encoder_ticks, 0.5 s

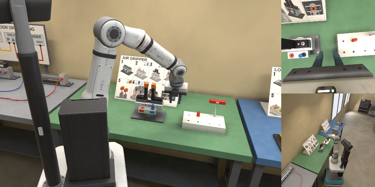R joints 71 8 118 22 44 -63, 266 -420 143, 31 -13 -94, -38 -93 0, 34. Torso joints 455. Base. Camera -727 -76 678, 89 -14 -43, -15 -99 2
2855,2136,3386,2296,2543,1329,34,455,0,0,2048

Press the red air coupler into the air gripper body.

2911,2321,3183,2299,2573,1280,34,455,0,0,2048
